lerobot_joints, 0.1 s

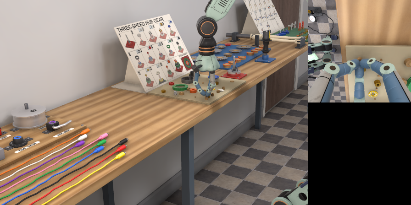R joints -35 30 111 -10 32 62, 358 267 39, 0 0 -100, 94 -34 0, 1, tips 0 -8 146, 8 5 146, -6 3 146. Torso joints 244. Base. Camera -612 1503 551, 67 -66 -33, -71 -70 -4
{"j1.pos": -34.7, "j2.pos": 29.6, "j3.pos": 110.6, "j4.pos": -9.8, "j5.pos": 32.4, "j6.pos": 62.2, "grip.pos": 0, "thumb_x.pos": 0.0, "thumb_y.pos": -8.2, "thumb_z.pos": 146.2, "index_x.pos": 8.3, "index_y.pos": 4.9, "index_z.pos": 145.9, "middle_x.pos": -6.4, "middle_y.pos": 3.1, "middle_z.pos": 145.9, "t1.pos": 244.4, "forward.pos": 0.0, "left.pos": 0.0, "turn_left.pos": 0.0}

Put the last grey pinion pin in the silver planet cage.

{"j1.pos": -34.7, "j2.pos": 28.5, "j3.pos": 110.7, "j4.pos": -9.5, "j5.pos": 33.5, "j6.pos": 61.9, "grip.pos": 0, "thumb_x.pos": 0.0, "thumb_y.pos": 1.8, "thumb_z.pos": 141.0, "index_x.pos": -4.1, "index_y.pos": -2.6, "index_z.pos": 137.9, "middle_x.pos": 6.4, "middle_y.pos": -3.6, "middle_z.pos": 137.3, "t1.pos": 244.4, "forward.pos": 0.0, "left.pos": 0.0, "turn_left.pos": 0.0}
